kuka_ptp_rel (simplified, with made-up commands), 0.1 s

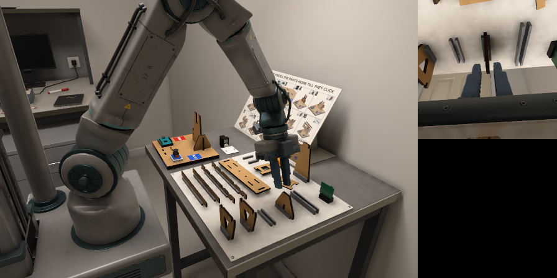R joints 26 26 30 118 -47 49 -55, 496 -85 952, 1 -36 -93, 100 3 0, 18. Torso joints 528. Base. Camera 63 -554 1370, 38 82 -43, 90 -43 -1

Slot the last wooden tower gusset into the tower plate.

PTP_REL {A1 -0.39, A2 0.66, A3 -0.45, A4 0.20, A5 -0.76, A6 -0.58, A7 0.85}
